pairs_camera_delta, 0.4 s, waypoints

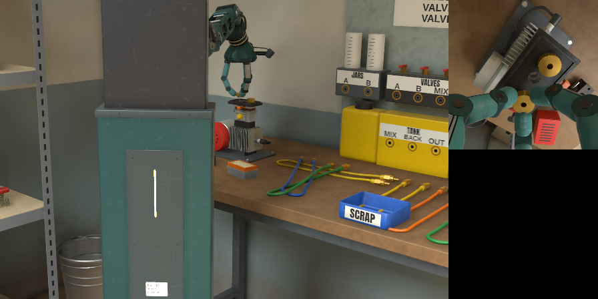R 48 -180 1987, -1 97 24, -56 19 -81, 17, tips 0 -16 152, 14 8 152, -16 9 152. Base. Camera 505, 1 -97 -24

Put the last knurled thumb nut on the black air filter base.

position x=+1 y=+2 z=+1 rotation rx=+0.7 ry=+0.0 rz=+0.2 grip=-15 thumb thumb_x=+0 thumb_y=+9 thumb_z=-4 index index_x=-14 index_y=-6 index_z=-7 middle middle_x=+13 middle_y=-8 middle_z=-7 | base forward=+0 left=+0 turn_left=+0.0
